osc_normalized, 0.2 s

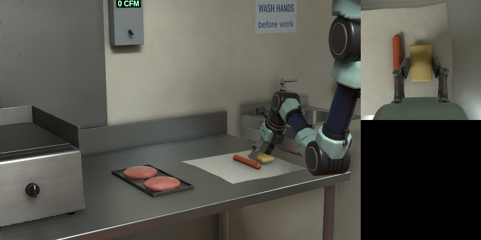R 517 -168 32, 53 -5 -85, -9 -100 0, 52. Base. Camera -846 1092 521, 81 -55 -20, -56 -83 -1

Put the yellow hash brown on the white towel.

[0.000, 0.002, -0.056, 0.002, 0.005, 0.001, -0.37, 0.000, 0.000, 0.000]
